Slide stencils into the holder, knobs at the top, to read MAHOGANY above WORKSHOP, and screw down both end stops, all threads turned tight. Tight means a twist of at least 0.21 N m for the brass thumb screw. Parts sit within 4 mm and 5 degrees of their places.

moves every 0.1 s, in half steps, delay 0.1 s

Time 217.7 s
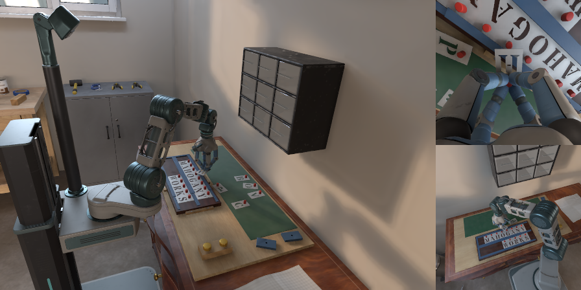C525 R492671554501600501481499598007t500488657i513500658m500514657r488500658e456580496

R483498415499530502500
R486498414499530502500
R486500414499530502500
R484500413499530502500
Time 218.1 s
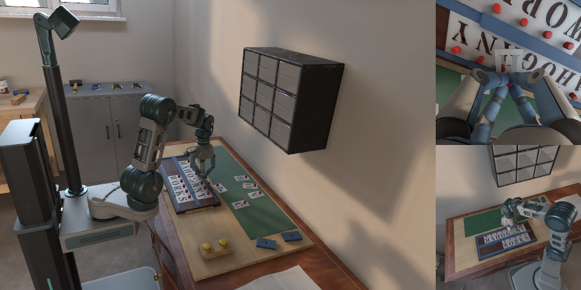C525 R489671536500600500503499600007t500488657i513500658m500514657r488500658e451575482

R483500411499528502500
R483500409500528500500
R484500407498526499500
R484500407497524501500
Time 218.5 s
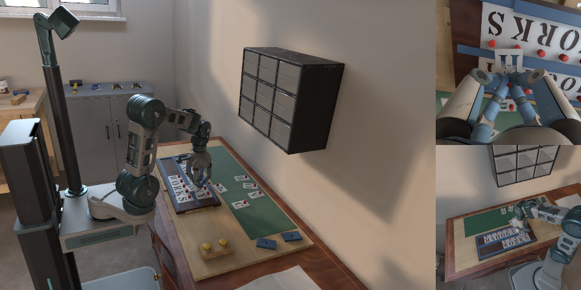C525 R485671517500600501525499597007t500488657i513500658m500514657r488500658e444573468

R484504413499520502500
R486508423499516502500
R491516449
R496522472498504499500
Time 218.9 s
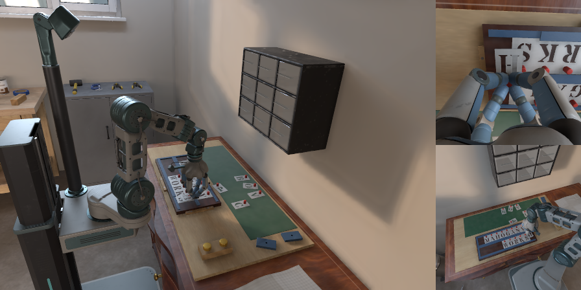C525 R482672499500600501539499592007t500488657i513500658m500514657r488500658e435572456

R499518491
R499506497
hold
hold
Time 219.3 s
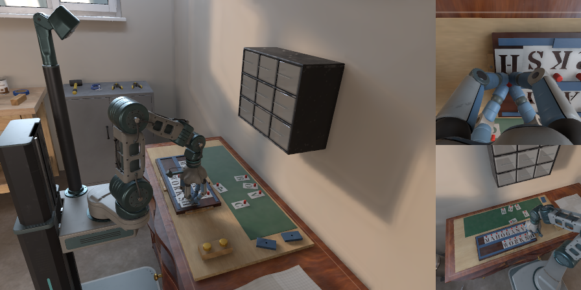C525 R481675495500600500541500591007t500488657i513500658m500514657r488500658e435572455

R500506500501500498500
R499512497502502494500
R497512497502502494500
R496508498503500497500
R496504498
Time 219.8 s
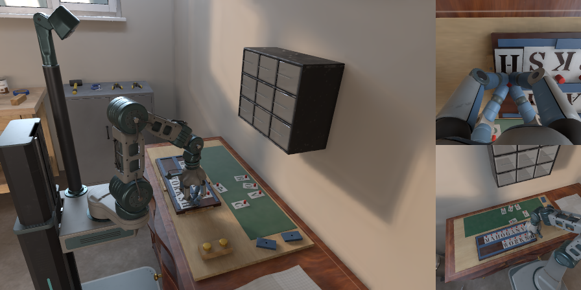C525 R481677495503600501541498591007t500488657i513500658m500514657r488500658e434571455

R496502498
R498504499498500504500
R501506503496500509500
R500504506
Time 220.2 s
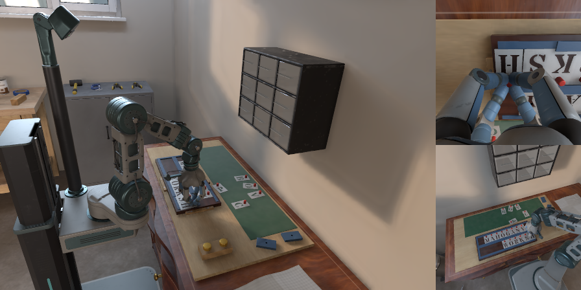C525 R480678495503600502541497591007t500488657i513500658m500514657r488500658e434571455

R496502516498500504500
R489502528
R486502540
R485500541
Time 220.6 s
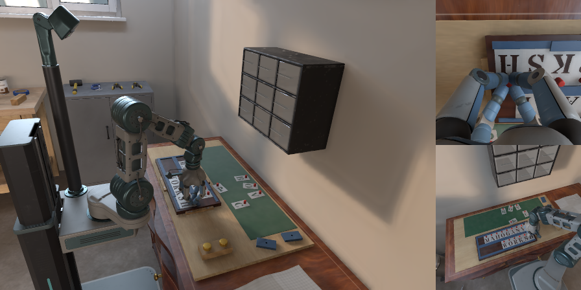C525 R480678498499600500541500591007t500488657i513500658m500514657r488500658e437572458

R485500537
R490502524
R495500513t500506497i490499495m500492496r511499494
Rt500502499i497500498m500497499r504500498
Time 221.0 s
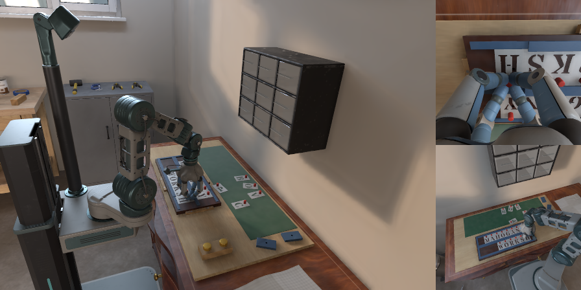C525 R477678505499600500541501591007t500488657i513500658m500514657r488500658e438572461

Rt500499500i501500500m500501500r499500500
R500498500t500497500i503500500m500503500r497500500
Rt500495500i505500500m500505500r495500500
Rt500490500i509500499m500510500r489500499
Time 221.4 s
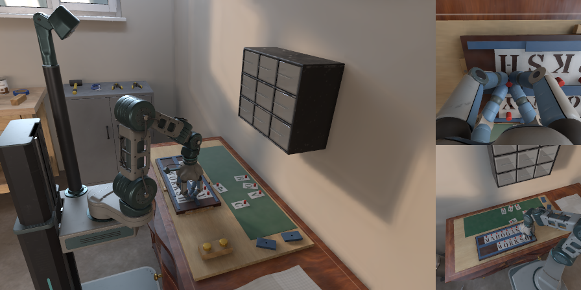C525 R477678506499600500541500591011t500486657i516500658m500516657r485500658e438572461

Rt500492500i507500499m500507500r492500499
Ri504500500m500503501
R501496503t500499500r499500500
R504480506m500499500
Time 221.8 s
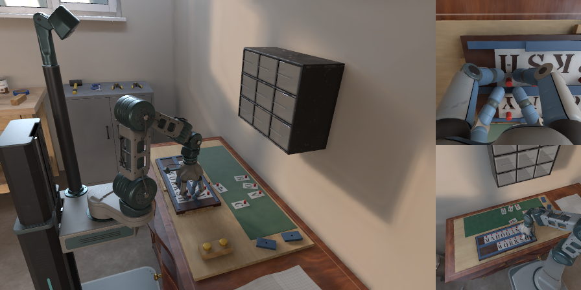C525 R477678506499600500541500591027t500477657i523500657m500523657r477500657e438572461

R513464512500494500500
R529466529500468500500
R547478548500438500500
R557490556500414500500
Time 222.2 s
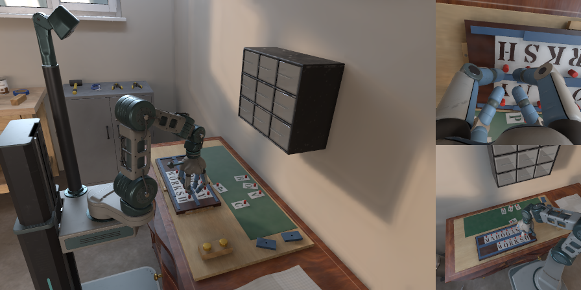C525 R481671510499600500527500596026t500477657i523500658m500522657r477500658e439572461

R555498555501402498500
R550500551501398498500e543518544
R549500550501398498500
R549500548501396498500
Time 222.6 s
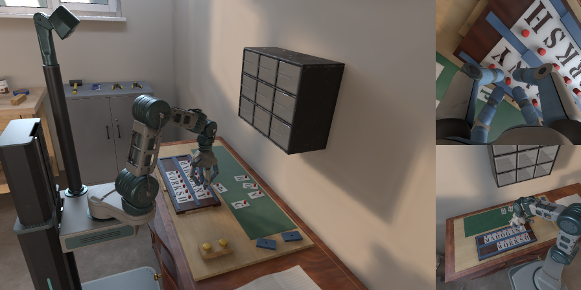C525 R492671521499600499458500591026t500477657i523500658m500522657r477500658e448574472

R552502552503398499500
R551506554501406498500
R549508548502420496500
R537518537501446498500
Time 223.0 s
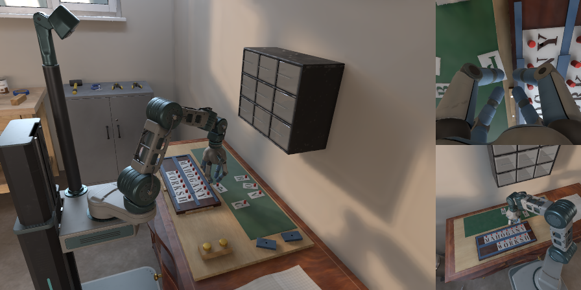C525 R503671532499600499409499541026t500477657i523500658m500522657r477500658e457578482

R522526520501472498500
R508520508
R501508503501498498500
R500500500
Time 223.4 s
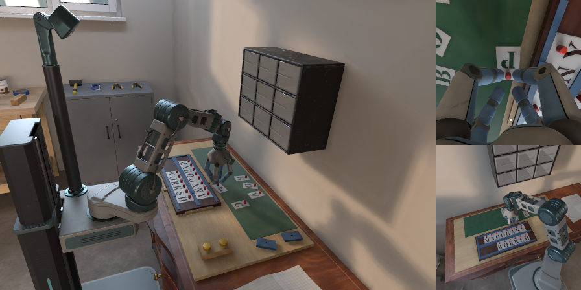C525 R507675536500600500403500523026t500477657i523500658m500522657r477500658e462582488

hold
R500502500
R500516500
R500532500
R500530500
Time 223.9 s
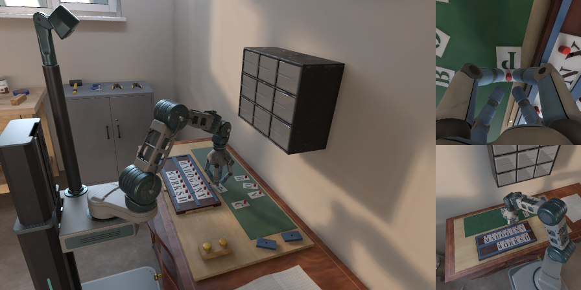C525 R508678536500600500403500523026t500477657i523500658m500522657r477500658e462582488

R500520500
hold
hold
hold
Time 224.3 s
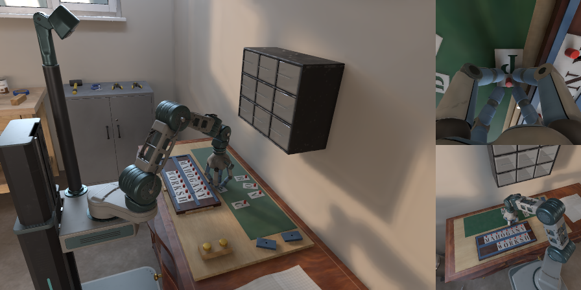C525 R508681536500600500403500523026t500477657i523500658m500522657r477500658e463583490

Rt500505500i494500500m500496500r505500500
hold
Rt500505500i494500500m500496500r505500500
Rt500505500i494500500m500496500r505500500
Rt500505500i494500500m500496500r505500500
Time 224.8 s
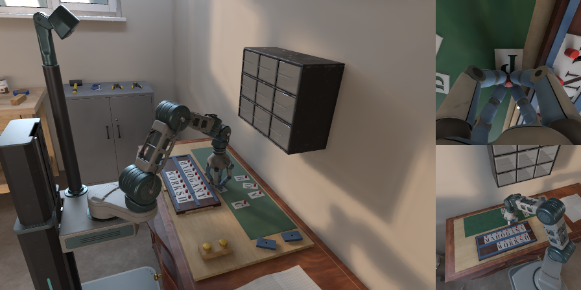C525 R508681536500600500403500523017t500483657i517500658m500518657r482500658e463583490

Rt500505500i494500500m500496500r505500500
Rt500505500i494500500m500495500r506500500
Rt500501500i499500499m500495500r501500499
Rt500503498i494500497m500496498r505500497
Rt500506496i489500494m500492495r510500494
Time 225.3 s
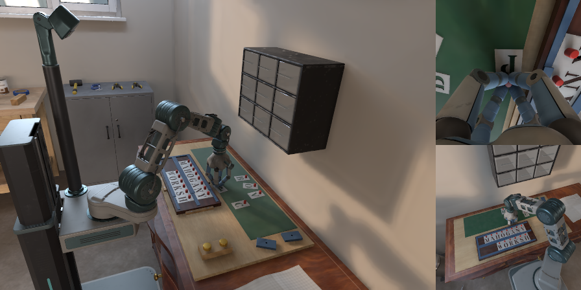C525 R508681536500600500403500523009t500487658i513500659m500515658r485500659e463583490

Rt500509495i485500492m500489493r514500493
Rt500508496
hold
hold
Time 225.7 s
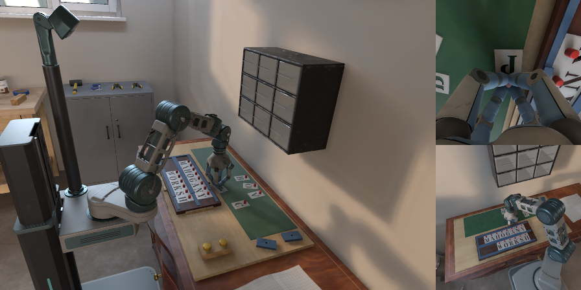C525 R508681536500600500403500523007t500488657i512500658m500514657r486500658e463583490

R500484500
R498468504
R502456522
R504460543
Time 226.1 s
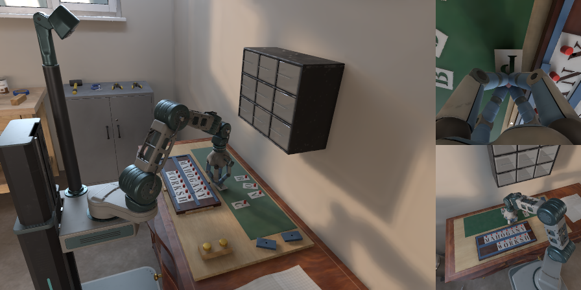C525 R507677537500600500403500523007t500488657i512500658m500514657r486500658e462582489

R505492552
R504524549
R503536529
R502534512
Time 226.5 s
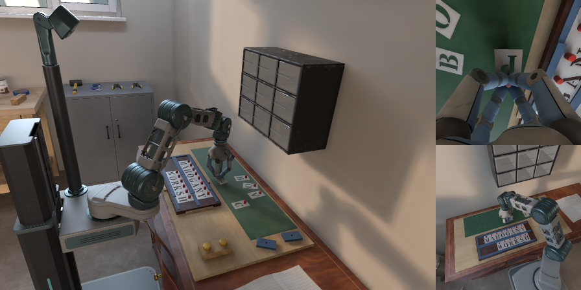C525 R509677547500600500403500523007t500488657i512500658m500514657r486500658e464584495

R500524500
R500516500t500505497i490500494m500492495r510500495
R498506499t500502499i497500498m500497498r503500498
Rt500499500i501500500m500501500r499500500
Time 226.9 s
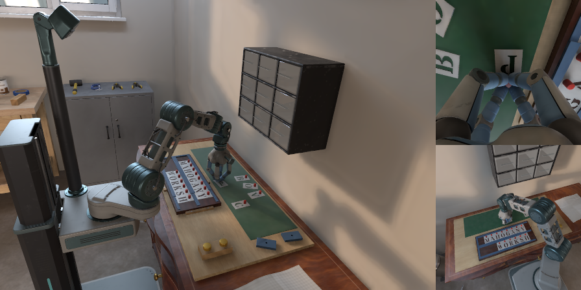C525 R509681547500600500403500523007t500488657i512500658m500514657r486500658e466586498

Rt500497500i503500500m500503500r497500500
Rt500495500i505500500m500505500r495500500
Rt500490500i511500499m500509500r491500499
Rt500492500i508500499m500506500r494500499
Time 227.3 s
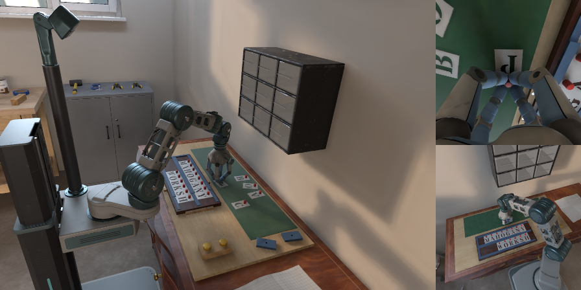C525 R508681547500600500403500523015t500484657i516500658m500518657r482500658e466586498

Rt500496500i505500500r496500500
R500496500t500504500i496500500m500496500r504500500
R502478501t500504500m500496500r504500500
R505460498503504499500t500504500i495500500r504500500
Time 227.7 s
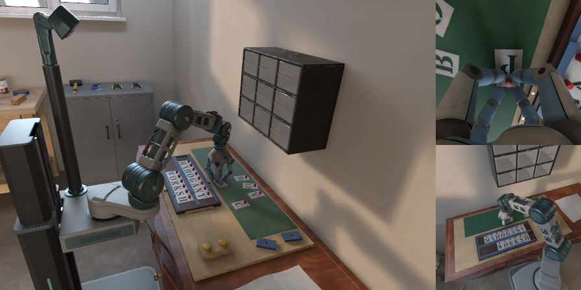C525 R508681547500600500403500523022t500480657i521500658m500521657r479500657e466586498

R515454491507530494500t500501500i498500499m500499500
R526460485511560489500t500504498i494500497m500495497r506500497
R534474480518580488500t500501499i498500499m500499499r502500499
R535486478522590488500t500503499i494500498m500495498r505500498e483490456
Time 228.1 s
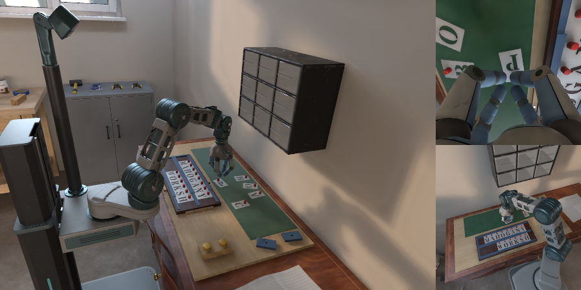C525 R513672545506600505414503550015t500483656i515500656m500517656r484500656e463582493

R535494478527592487500t500505498i492500496m500492497r508500497
R534498480530592491500t500506497i491500495m500491496r509500496
R533500483535592495500i493500497
R531500482538592496500t500496502i505500503m500505503r495500503
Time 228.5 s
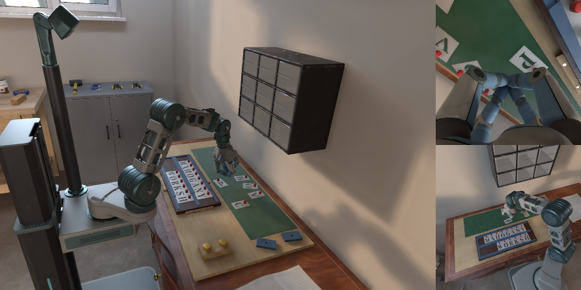C525 R520671541521596516464493593006t500487655i510500654m500512654r489500654e460580485

R529500482541590500500t500497502i503500502m500503502r497500502
R529500482542588502500i502500501m500502501r498500501
R531502482544586508500t500498502i505500502m500502502r496500502
R531500482547584511500t500499501
